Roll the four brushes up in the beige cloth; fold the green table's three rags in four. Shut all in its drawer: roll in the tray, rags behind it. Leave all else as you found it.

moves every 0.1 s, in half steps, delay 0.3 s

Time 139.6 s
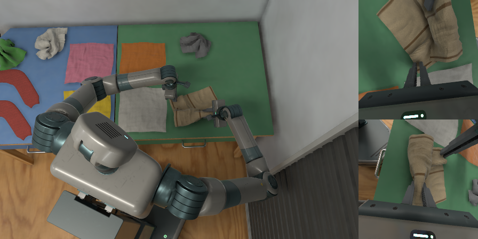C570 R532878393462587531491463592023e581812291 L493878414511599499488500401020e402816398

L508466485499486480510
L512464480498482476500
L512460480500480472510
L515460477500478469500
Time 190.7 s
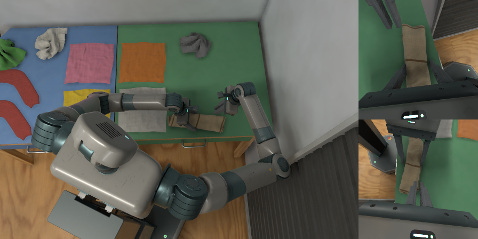C570 R544860390466594503507500600011e588796306 L519880382540591497493500400075e407827385

L496498495500500500497
L496498495
L498498494500500500497
hold
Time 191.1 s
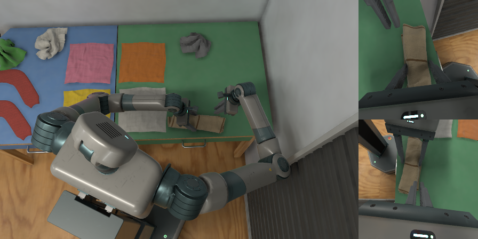C570 R544860390466594503507500600011e588796306 L519881381540591497493500400069e407827384

L499498496500500500497
L497498497
L497498497502500499497
hold
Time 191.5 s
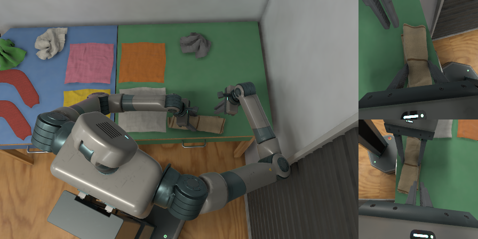C570 R544860390466594503507500600011e588796306 L519880381540591497493500400063e407827384

L497500500500500500497
hold
L497500500500500500497
hold
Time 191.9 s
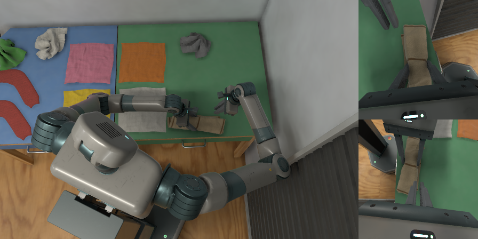C570 R544860390466594503507500600011e588796306 L519880380541591497493500400058e407828384

hold
hold
R470522504499500498497 L497500500500500500490
R445544509499500498496 L497500500500500500490
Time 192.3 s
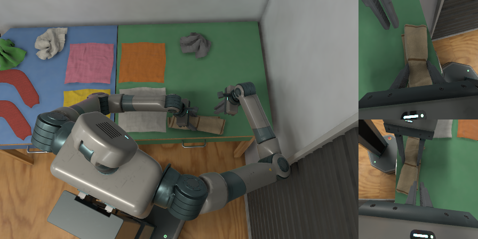C570 R544860390466594503507500600011e588796306 L519880381541591497493500400058e407827384

R430562509500500500497
R437560509 L496500498500500500510
R449554504 L497500497500500500505
R463550502 L498498494
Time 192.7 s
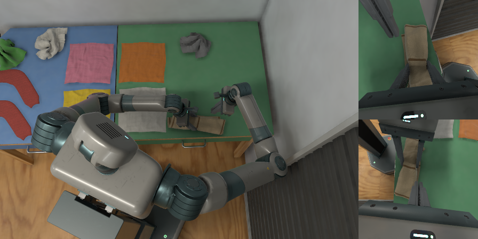C570 R538866392466594502507500600000e585800308 L519880381541591497493500400057e406827384

R473544499 L499496493
R480542498 L498496491500500500508
R483534498
R489528499 L498496494
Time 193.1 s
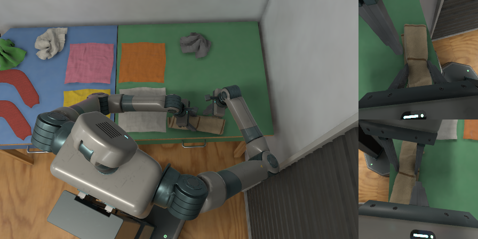C570 R531875392466594503507500600000e580805310 L519881380541591497493500400062e406828384

R494522499
R496516498 L497498497
R496510498
R497506497
